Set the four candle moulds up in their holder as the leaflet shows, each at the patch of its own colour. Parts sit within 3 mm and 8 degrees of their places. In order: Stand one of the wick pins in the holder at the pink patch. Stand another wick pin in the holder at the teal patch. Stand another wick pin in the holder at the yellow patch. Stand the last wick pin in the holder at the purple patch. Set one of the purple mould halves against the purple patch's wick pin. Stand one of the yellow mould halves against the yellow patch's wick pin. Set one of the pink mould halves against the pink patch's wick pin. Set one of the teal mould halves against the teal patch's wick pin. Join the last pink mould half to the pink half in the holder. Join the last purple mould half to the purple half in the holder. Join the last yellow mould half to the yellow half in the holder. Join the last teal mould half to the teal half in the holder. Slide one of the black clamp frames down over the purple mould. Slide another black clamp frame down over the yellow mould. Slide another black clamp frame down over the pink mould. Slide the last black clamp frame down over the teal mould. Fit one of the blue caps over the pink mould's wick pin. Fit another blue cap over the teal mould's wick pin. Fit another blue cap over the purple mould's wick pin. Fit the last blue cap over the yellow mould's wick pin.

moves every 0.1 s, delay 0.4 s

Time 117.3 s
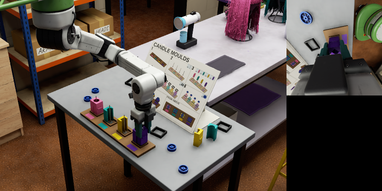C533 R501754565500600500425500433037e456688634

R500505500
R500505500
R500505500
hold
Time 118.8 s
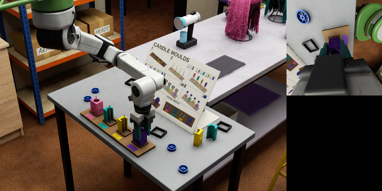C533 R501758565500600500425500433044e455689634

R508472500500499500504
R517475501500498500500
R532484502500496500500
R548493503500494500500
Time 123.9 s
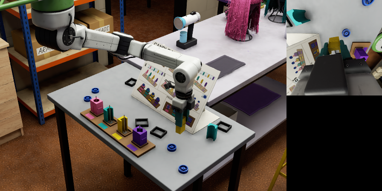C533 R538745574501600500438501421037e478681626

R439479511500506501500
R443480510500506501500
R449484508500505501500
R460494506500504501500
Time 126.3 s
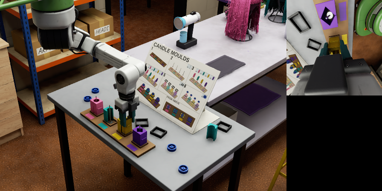C533 R485754583500600500426500433037e428683643

R500505500
R500505500
R500505500
R500504500
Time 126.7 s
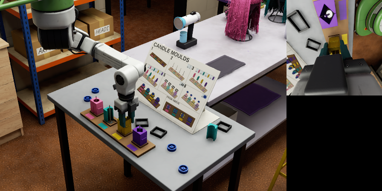C533 R484756584500600500426500433037e427683643

hold
hold
R500500500
hold
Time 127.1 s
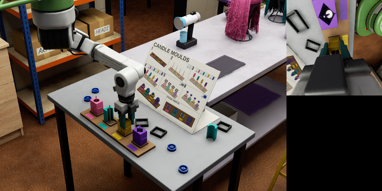C533 R484758584500600500426500433037e427684642

hold
hold
R500500500500500500515
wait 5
R500495500
R501483500
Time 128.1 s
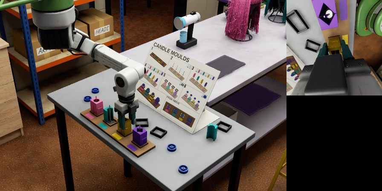C533 R484758584500600500426500433049e427684642

R505474499500497500504
R514474498499492499500
R526480499499485499500
R540489498498477498500
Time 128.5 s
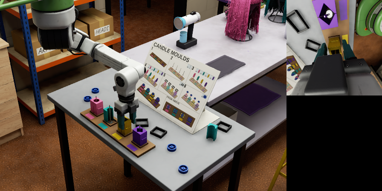C533 R484756584500600500426500433052e427684642

R552496497498470497500
R558500497498466497500
R560502498499465496500
R561502498500465496500
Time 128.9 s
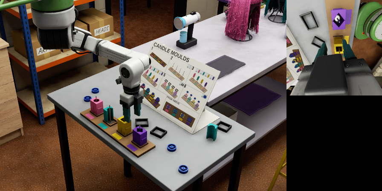C533 R492747584501600499437500422055e431683642

R562502498500465495500e541512477
R562502499501465495500e542507477
R562502500501464495500e543504475
R562502499502464495500e544500473
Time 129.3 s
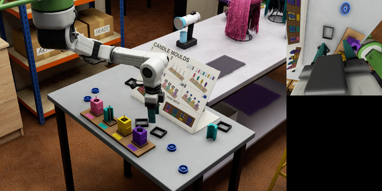C533 R516747583506600498481500402056e444693635

R561502499502465495500e546495472
R561501500503465495500e547491470
R559501500503466496500e547487469
R553501500503470496500e543484469
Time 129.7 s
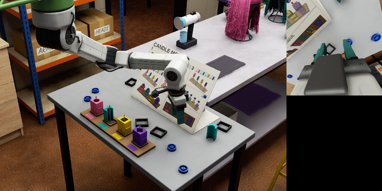C533 R542748582511599504532500405056e462696624

R542500500503476497500
R528499500502484497500
R516499500502491498500
R508499501501496499500
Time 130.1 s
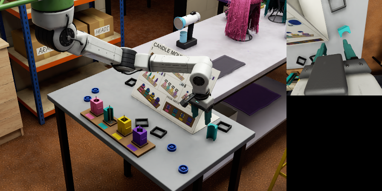C533 R566749582511599513573500432056e482693612

R504499501501498499500
hold
hold
R500500500
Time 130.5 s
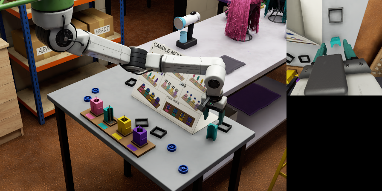C533 R576749582510598517586500449056e493688603

hold
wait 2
R499508500500501500500
R499517500
R499524499500501500500
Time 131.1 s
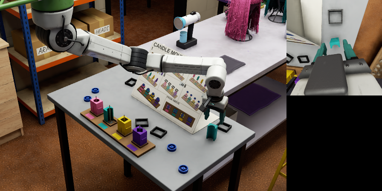C533 R577749582511598518586500449056e494687602

R500523499500501500460
R500518500500500500460
R500511500500500500460
R499505500
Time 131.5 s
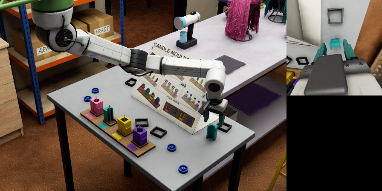C533 R577754582511598518586500449056e493689602

R500501500500500500460
R500500500500500500460
R500500500500500500461
hold
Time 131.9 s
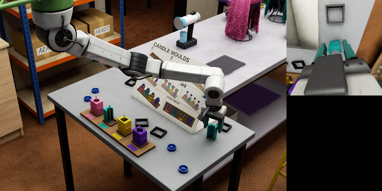C533 R577760582511598518586500448050e493691599

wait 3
R498488500500501500500
R495474501500503500500
R485462503500507500500e488495525
R473459505500513500500e479497533
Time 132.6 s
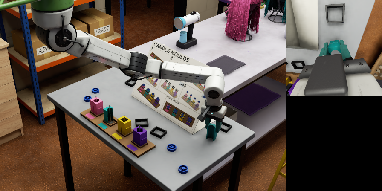C533 R577760582511598518586500448038e493691599

R462462508500519500500e469501537
R454469509500523501500e462504537
R447479509500526501500e455507536
R442487510500529501500e449508535
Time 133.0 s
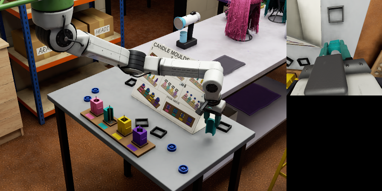C533 R574751582512598517583500444038e490690604

R439491510500530501500e445506532
R439492510500530501500e443502529
R439491510500530501500e442497527
R439492511500531501500e440493525
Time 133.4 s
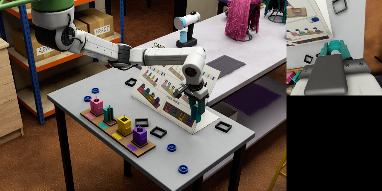C533 R556738586518598513561500421038e475692620

R438492511500531502500
R438491511500530501500
R438491510500530501500
R438491510500531501500
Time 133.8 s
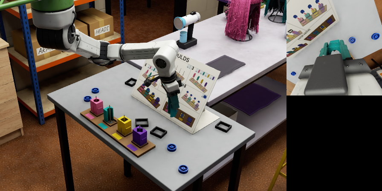C533 R531734590522597505523500403038e451693632

R438492511500531501500
R439492511499530501500
R443493510499528501500
R449495508500525501500e443468494
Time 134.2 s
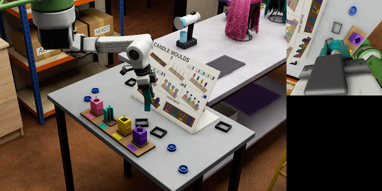C533 R505731594521598496479501402038e424688640

R462504506500518500500
R475515504500512500500
R488531503
R495543502500503501500
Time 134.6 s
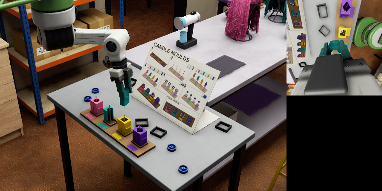C533 R481728599517598488441500420038e396676640

R499547500
R500542500500500500500
R500530500
R500517500
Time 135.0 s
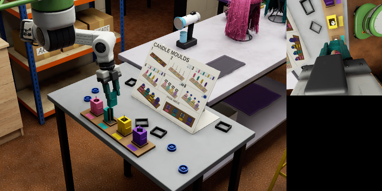C533 R469734601515598485426501433038e382672636

R500508500
R500503500
R500501500
hold
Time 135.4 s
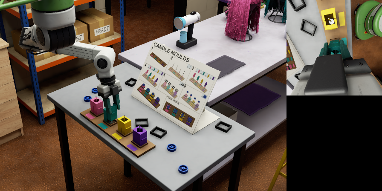C533 R469751601514598484426500433037e382679632

hold
hold
hold
R499500500
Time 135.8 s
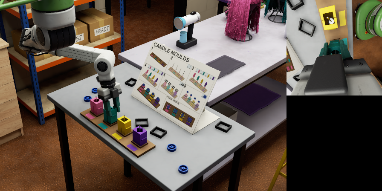C533 R469754601514598484426500433038e382680632

R498502502
R498503503
R499504502
R499504500
R500505500
R500505500
R500505500
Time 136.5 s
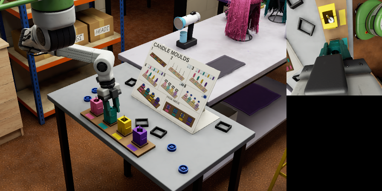C533 R468754601514598484426500433038e382680632

R500504500
hold
hold
R500501500500500500514
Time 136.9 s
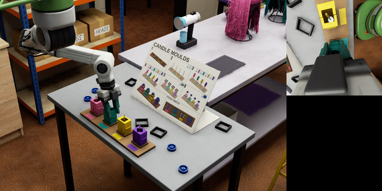C533 R468757602514598484426500433038e382681631

hold
hold
hold
hold
hold
